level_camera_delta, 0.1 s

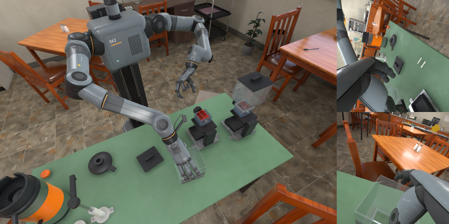R 47 672 295, 32 94 11, 29 1 -96, 96, tips 16 -29 114, 31 121 114, 6 122 115, -20 122 111. L 66 616 663, 25 84 -48, 89 0 46, 71, tips 17 -3 124, 28 -90 125, 6 -90 124, -13 -40 66. Base. Camera 840, -5 76 65, 100 7 0

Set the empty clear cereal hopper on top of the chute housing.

R500502500500500500500t500500500i500500500m500500500r500500501 L500500500500500500501t500501500i500500500m500500500r500499499 B500500500
